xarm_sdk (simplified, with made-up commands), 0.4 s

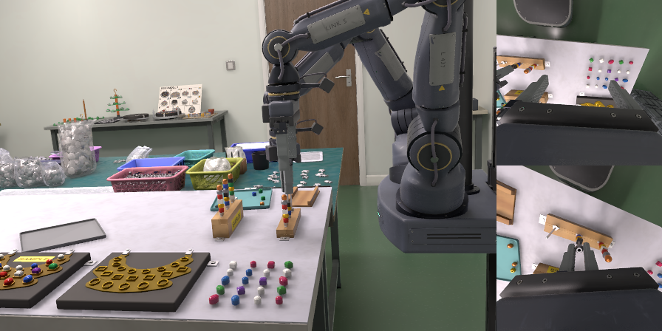R 402 108 956, 0 0 -100, -44 90 0, 14. L 363 330 1079, 0 0 -100, 0 100 0, 110. Base. Camera 208 1390 1297, 22 -95 -21, -98 -20 -8
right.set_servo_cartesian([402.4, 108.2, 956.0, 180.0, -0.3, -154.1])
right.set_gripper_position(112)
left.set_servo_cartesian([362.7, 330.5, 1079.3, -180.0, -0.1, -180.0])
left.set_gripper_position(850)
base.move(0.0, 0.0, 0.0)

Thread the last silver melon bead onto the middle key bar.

right.set_servo_cartesian([402.3, 107.9, 934.5, 180.0, -0.3, -154.2])
right.set_gripper_position(0)
left.set_servo_cartesian([362.7, 330.7, 1079.3, -180.0, -0.1, -180.0])
base.move(0.1, 0.0, 0.0)
